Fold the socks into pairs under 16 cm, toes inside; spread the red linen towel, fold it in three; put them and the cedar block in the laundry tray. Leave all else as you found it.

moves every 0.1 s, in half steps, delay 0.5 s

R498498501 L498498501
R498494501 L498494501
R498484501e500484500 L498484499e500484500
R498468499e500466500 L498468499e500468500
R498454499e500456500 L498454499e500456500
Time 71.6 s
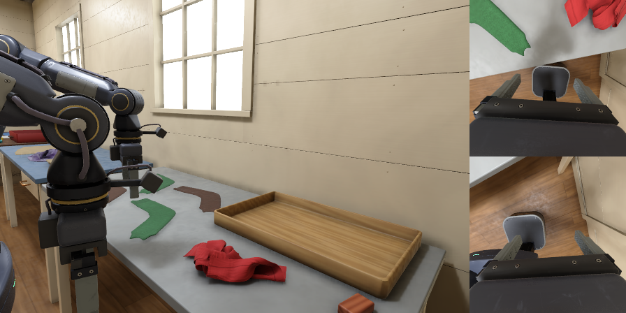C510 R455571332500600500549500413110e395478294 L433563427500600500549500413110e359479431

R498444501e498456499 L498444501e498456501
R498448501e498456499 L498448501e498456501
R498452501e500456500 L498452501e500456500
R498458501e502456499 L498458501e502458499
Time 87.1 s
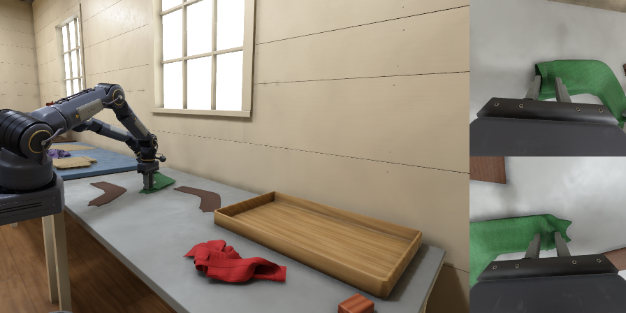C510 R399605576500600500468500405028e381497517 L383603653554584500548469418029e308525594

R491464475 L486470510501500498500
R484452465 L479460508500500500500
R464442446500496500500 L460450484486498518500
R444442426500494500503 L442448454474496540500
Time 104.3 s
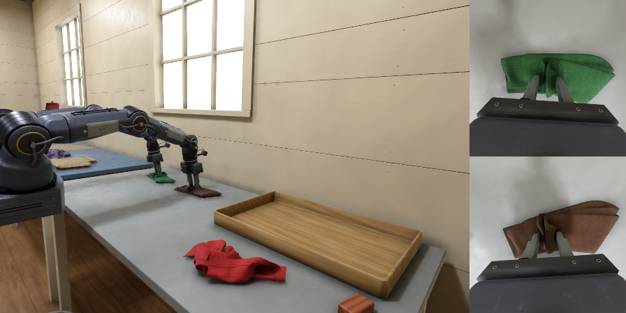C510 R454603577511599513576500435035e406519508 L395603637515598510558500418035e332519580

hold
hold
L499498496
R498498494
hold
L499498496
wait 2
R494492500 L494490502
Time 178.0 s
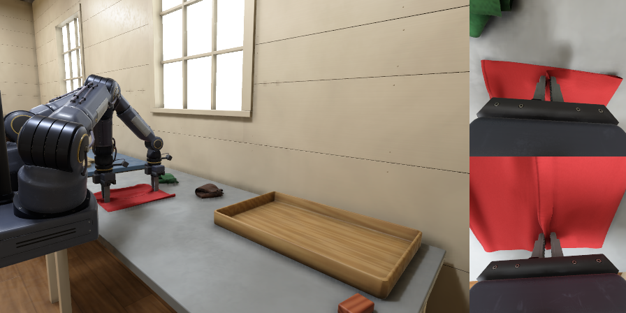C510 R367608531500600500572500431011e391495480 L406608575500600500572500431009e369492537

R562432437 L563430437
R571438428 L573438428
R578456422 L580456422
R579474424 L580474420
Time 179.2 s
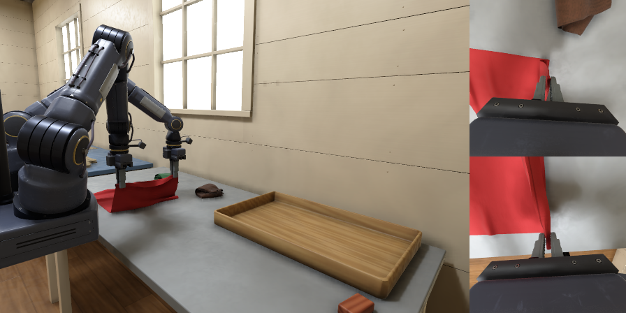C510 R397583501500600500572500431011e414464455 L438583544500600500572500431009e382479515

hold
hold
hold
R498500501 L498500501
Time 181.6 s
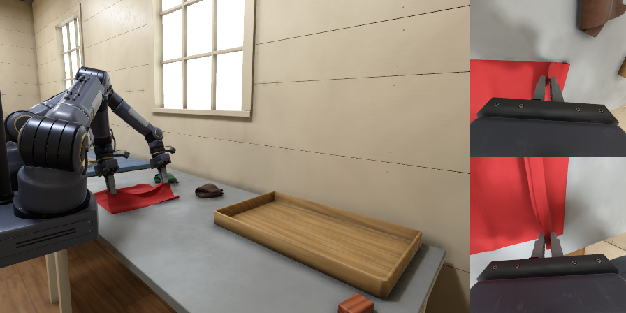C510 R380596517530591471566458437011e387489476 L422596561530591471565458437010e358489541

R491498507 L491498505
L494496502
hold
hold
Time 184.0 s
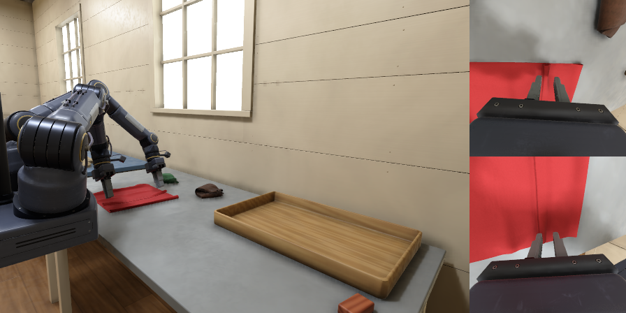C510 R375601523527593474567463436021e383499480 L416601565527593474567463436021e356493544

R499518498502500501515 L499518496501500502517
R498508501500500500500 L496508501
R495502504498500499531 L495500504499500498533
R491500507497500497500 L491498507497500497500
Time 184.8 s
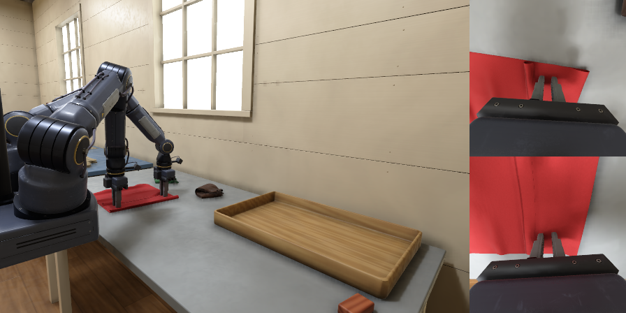C510 R383608519496600504572506431021e405486475 L422608557496600504572505431016e383490524

R484500511499500498519 L486500510498500499519
R487500512 L486498510
R489500511 L488498510
R486498510 L486498510
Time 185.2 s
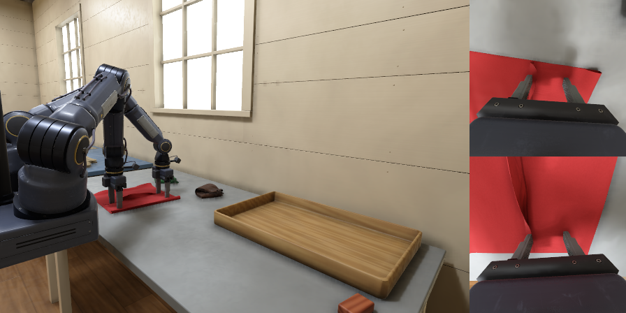C510 R381608521498600502572503431063e403488476 L420608559498600502572503431063e380489526

R488498508 L488498510
R493500504
R498500501
hold
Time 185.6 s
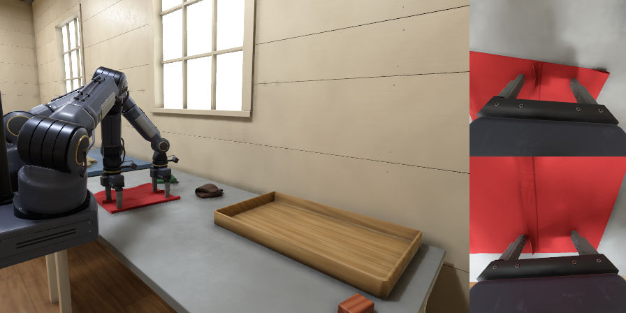C510 R378608524499600501572501431095e400490477 L417608561499600501572501431096e378489529

hold
hold
R498482501 L498482501
R491466507500500500488 L492466508500500500489
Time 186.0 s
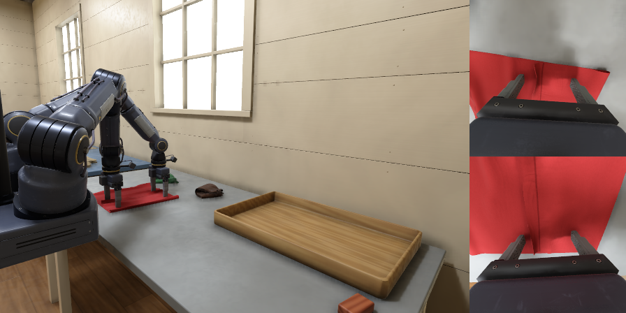C510 R376608526499600501572501431095e399491478 L415608563499600501572501431096e376489530

R469460523 L473458530
R445466542500502500471 L455466554500502500471
R424480563499504498500 L437480582499504498500
R414492572499506498473 L429492594498506499460
R412498572499506498500 L427496597499506498470
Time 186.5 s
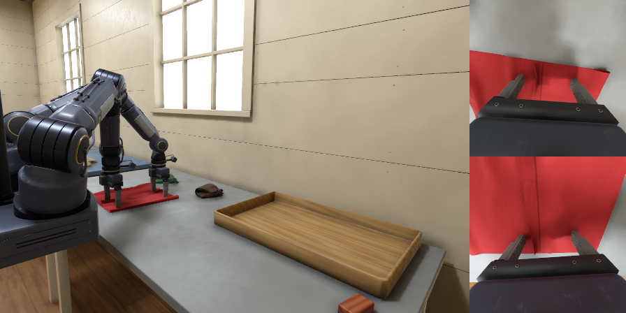C510 R376607526499600501572501431095e399490478 L415607563499600501572501431095e376489530

R421498566500504500489 L436496584499504498476
R434496555502504501500 L446496569500504500500
R448496545504504501497 L455496556500502500497
R465496530509502502500 L471498537500502500500
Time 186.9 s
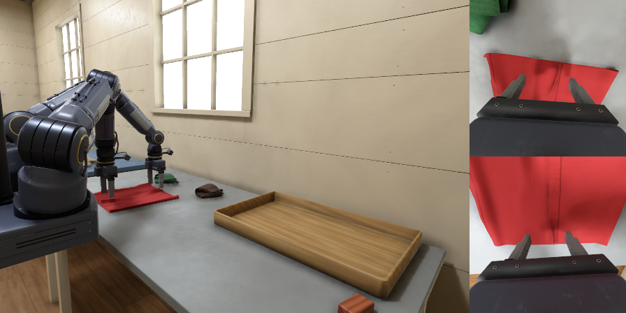C510 R366601535500600500571501430066e392493479 L407601574500600500571501430082e368486534

R478498518509500504500 L482498524
R490496509507500502500 L492498508
hold
hold
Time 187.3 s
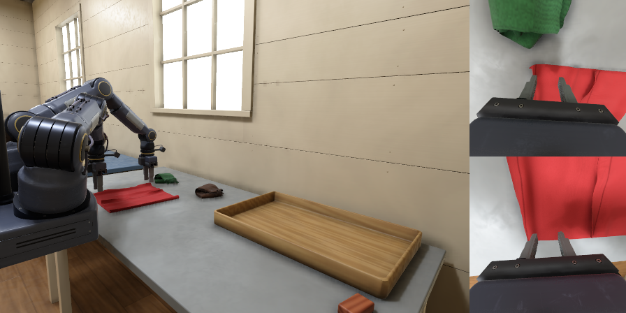C510 R349601549500600499569499427041e379512482 L393600593501600499569499427044e358492542

hold
R498508499502500501497 L501508498
R494520500504500501496 L501520496500500500497
R492530502505500503500 L500532494
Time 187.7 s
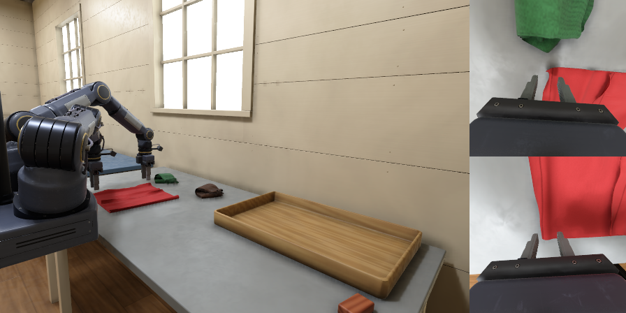C510 R344600554499600504568503427038e375519482 L388600599501600499568499426040e355495545

R490534503507500502500 L500536494
R492530502507500502500 L500530494
R496520499504500501488 L500518494502500499488
R501508496500500500500 L504510493
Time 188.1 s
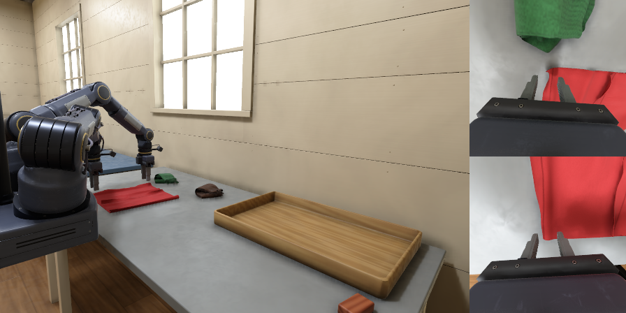C510 R343602554499600505568505427037e375519482 L388602599500600499568499427040e355495545

R504506491498500499490 L506504490500500500487
R506506490496500499500 L508504490
R508506490496500499494 L506504490500500500493
R509504487496500499494 L508504485500500500494
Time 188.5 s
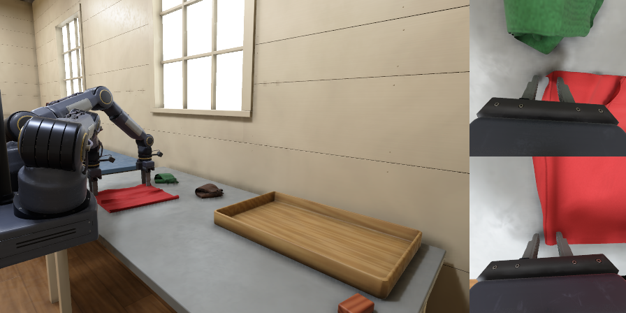C510 R342608555497600509568508427028e374523482 L388608598501600499568499427031e356499546

R509504487496500499500 L506504486
R509504487495500497495 L508504485
R509504487495500497500 L507504488
L506504490
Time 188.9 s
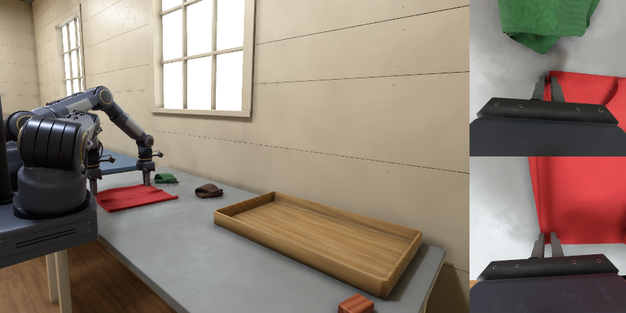C510 R342608554498600507568507427007e374524482 L389609597501600499568499427007e357499546

hold
hold
hold
hold
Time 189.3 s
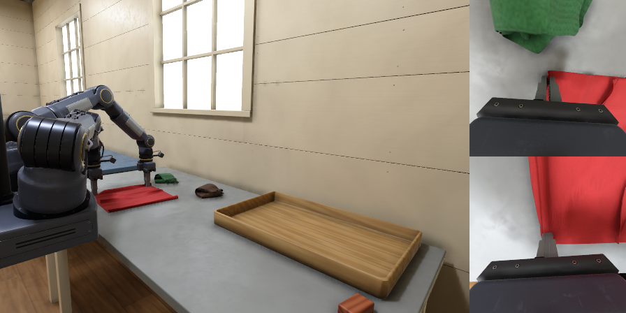C510 R344608553499600505568504427000e375523483 L391609595501600500568499427005e358498546

hold
hold
R501490496495500495510
R499478498493500491540
R495470504501500487500
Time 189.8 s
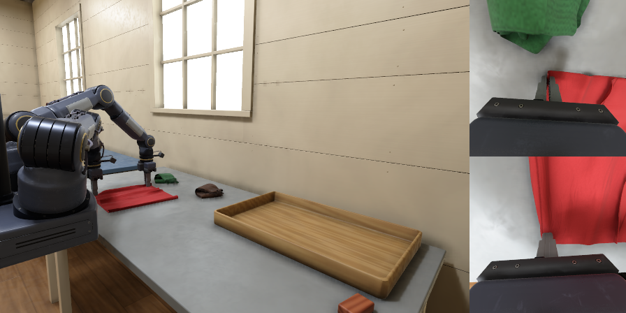C510 R344608553499600504568504426000e375523483 L391609595501600500568499427005e358498545

R493472506508500485500
R495482504508500490500
L500504494
hold
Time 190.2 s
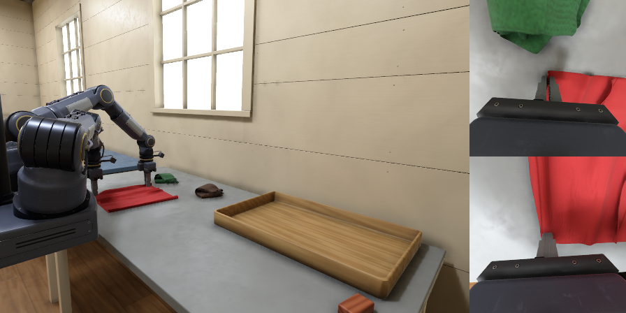C510 R344608552500600503568502426000e374525482 L391609595501600500568499427005e358498545

hold
hold
hold
R499504496
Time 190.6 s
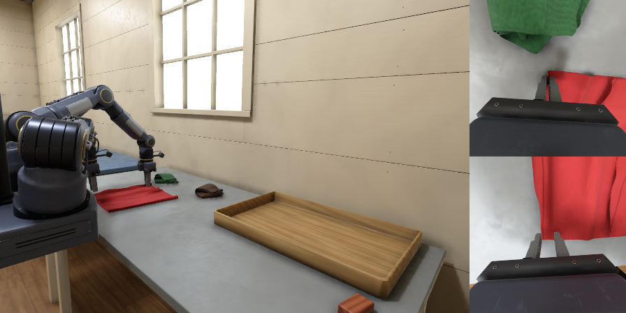C510 R343603554509599505568498426033e369528481 L391609595501600500568499427005e358498545

R499512498502500499497
R499522498
R501526498502500499500
R501522496
R501512496502500499488
R502506493500500500500
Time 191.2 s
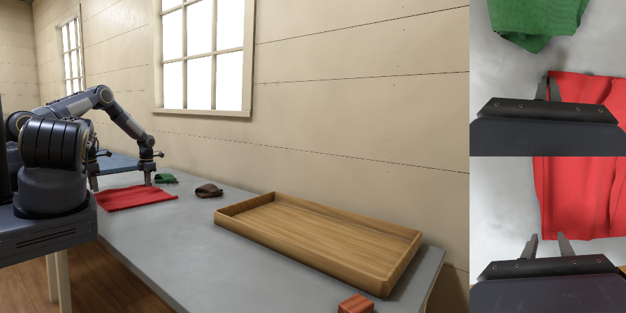C510 R343603554509599505568498426040e369529481 L391609595501600500568499427005e358498545

R506504490498500499490
R509504487496500499490
R509504487498500499492
R511504487498500501492
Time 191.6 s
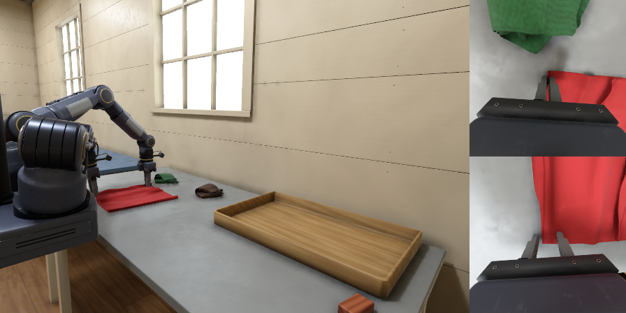C510 R343608554509599506568498426037e369533480 L391609595501600500568499427005e358498545

R510504485500500500494
R510504485500500500494
R508504485499500498494
R508504490
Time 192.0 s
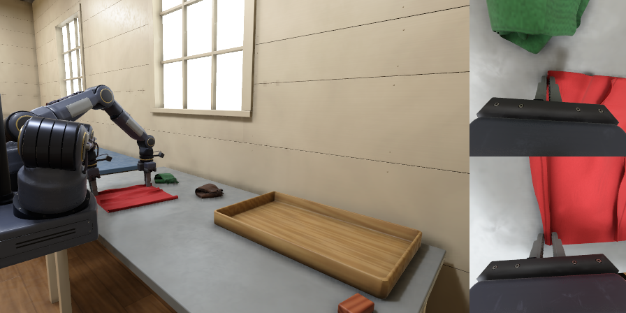C510 R344608554510599505568497426016e369532481 L391609595501600500568499427005e358498545

R506510490
R504510493498500501500
hold
hold
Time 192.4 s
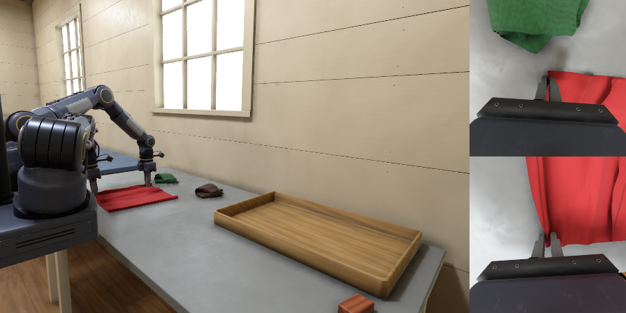C510 R345608552510599505568497426011e371525481 L391609595501600500568499427005e358498545

R509500487498500501500 L505494488
R515486479497500503500 L513480480
R528458465496500507500 L528448467501502502495
R541424451495500512500 L542416451
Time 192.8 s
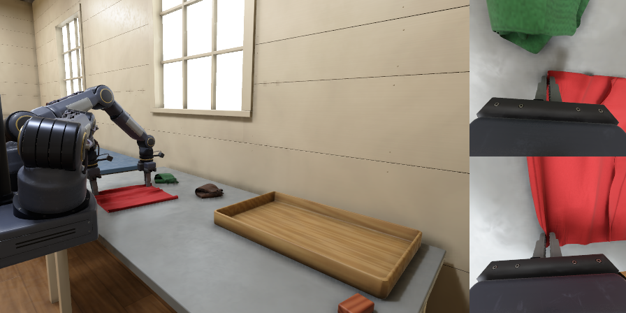C510 R346608551510599505568497426007e371523481 L391609595501600500568499427005e358498545

R555408437497500513500e581360478 L559406434505500503500
R566420424499500513500 L570420423508500508500
R574450415503500512500 L578450414511500511500
R577480412506500513500 L583482409515500517500
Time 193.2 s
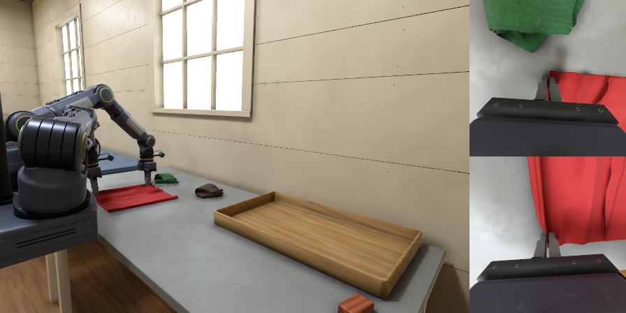C510 R347606550509600504568497426003e373518481 L393607593501600499568499427004e359497544

R572520416509500510500 L576518415517500518500
R568550423511500511500 L572548422520500519500
R556564433509500510500 L559562434521500517500
R549560443509500510500 L551562444519500516500
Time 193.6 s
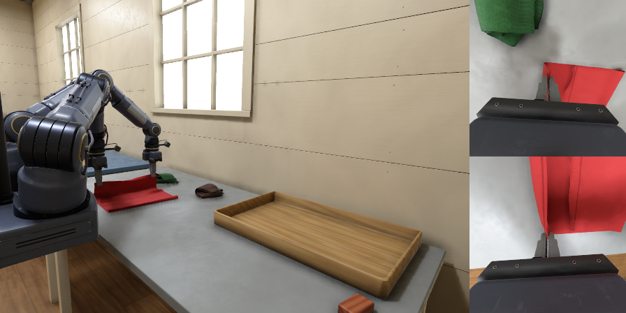C510 R358591538500600503568502427003e388491477 L404591581499600503568503426003e364483534

R534546457508500506500 L538546456513500511500
R522530473505500505527 L525530470510500508527
R512514484 L514514482
R511502487 L511504487
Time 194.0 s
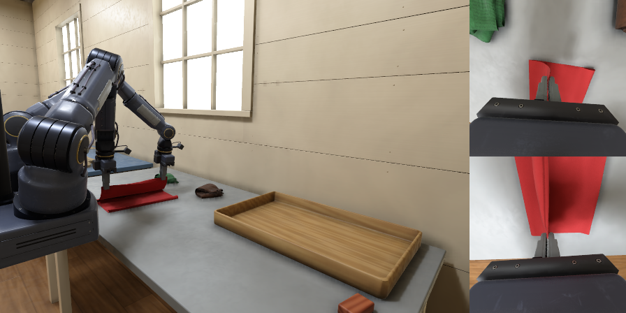C510 R373593522492599510567513427003e402477469 L420593564486598514566520428003e382483519

R508498490 L506496492
R503498495
hold
hold
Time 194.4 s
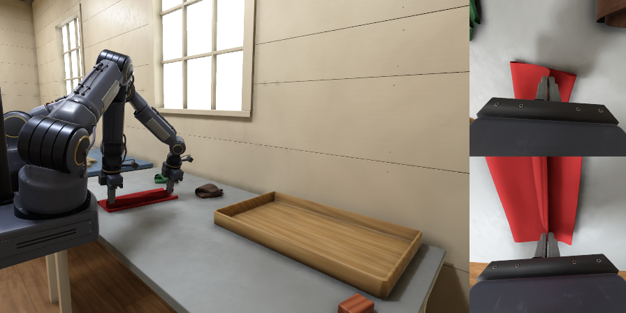C510 R381603513486598515566520428003e408478470 L429603555478594525564533431003e395492509

hold
hold
hold
hold
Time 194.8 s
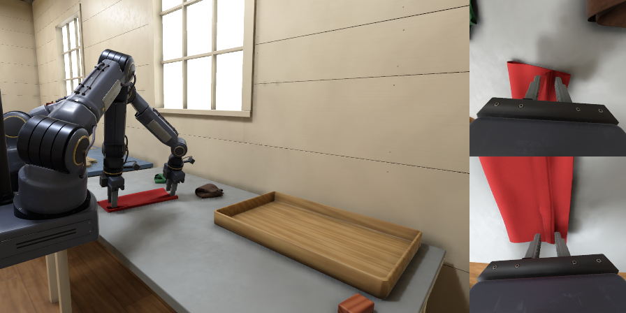C510 R382603511486598515566521428030e410478469 L430603553477594525564534431030e397493507

hold
R498500499
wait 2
R500496500 L498496499498500501500
R499486502494500493500 L494486502492500492500
R494478508486498485487 L485478506480498481488
R481490528480494479500 L455492519469494469500
R473514545475490478484 L435514528461490463484
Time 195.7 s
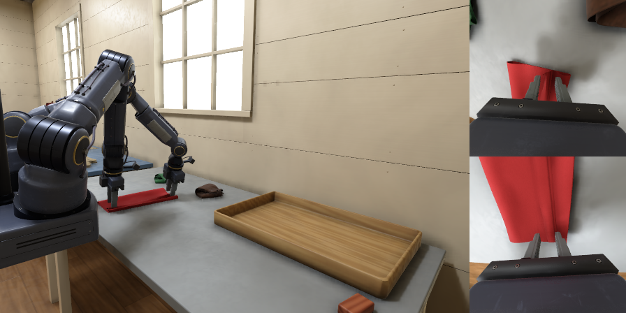C510 R382604511486598515566520428030e409478469 L430603553477594525564534431030e397493507

R478528539480492481500 L443526526469492469500
R487530522489496489500 L465526516482496480500
R495524505496498495500 L486522502492498492500
R500516500499498498518 L497516497498498499518
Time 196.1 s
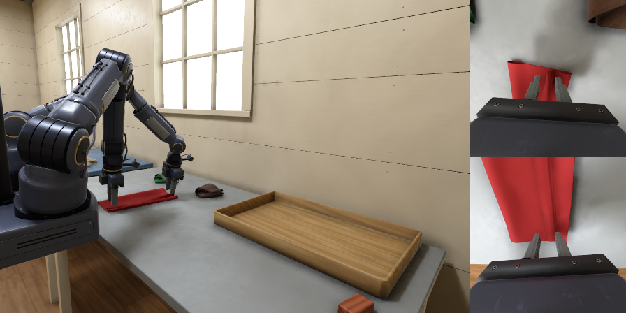C510 R382601512491599510568514428030e407477469 L429601554483597519566525429030e392489512

R501508498502500499500 L503508495
R505502495502500501536 L503502495502500501537
R509500489503500503500 L508500490503500503500
R512500484503500503531 L512500484503500503540
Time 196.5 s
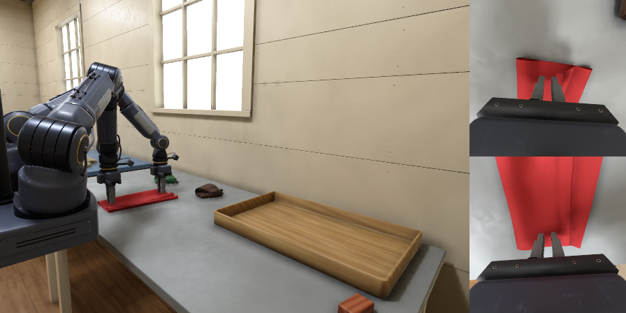C510 R377606520504600496572495430014e397487476 L418605559504600497572495430014e374487530

R514502484503500503500 L514498484503500503531
R514502484502500501524e522492496 L512498484503500503535
R518500483e522494496 L514500484
R516500481502500501524e515494496 L516500483500500500525
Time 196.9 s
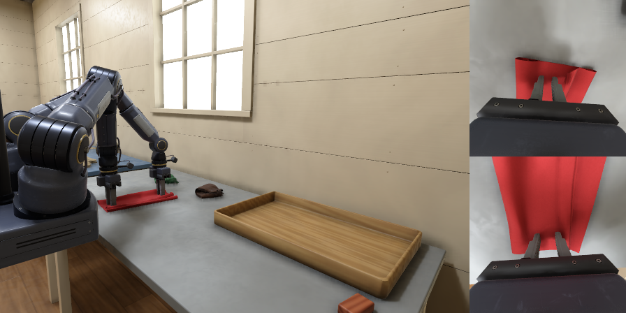C510 R378608520504600496572494431037e396489477 L418608559504600496572494431023e374489531

R516502481 L516500483500500500500
R514500484 L514500484
R516500483 L514500484
R514500484 L514500484
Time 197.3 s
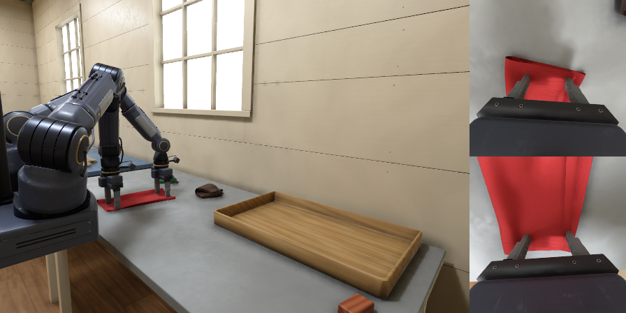C510 R380608517502600498572497431081e400487476 L421608556502600498572498431080e378489528

R509500487 L511500487
R504500493 L505500495500500500500
hold
R501500498
